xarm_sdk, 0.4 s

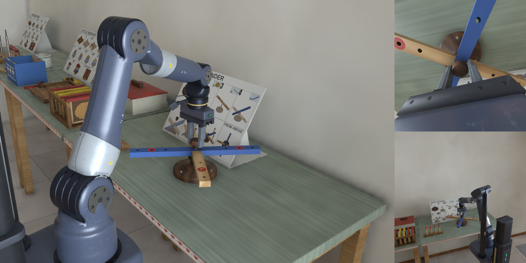R 517 52 114, -1 0 -100, 8 100 0, 36. Base. Camera -358 -704 625, 70 60 -38, 66 -75 3
arm.set_servo_cartesian([517.1, 52.0, 114.3, 180.0, -0.4, 175.5])
arm.set_gripper_position(282)
base.move(0.0, 0.0, 0.0)

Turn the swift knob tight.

arm.set_servo_cartesian([517.7, 52.2, 114.6, 180.1, -0.5, 139.7])
arm.set_gripper_position(236)
base.move(0.1, 0.1, 0.0)
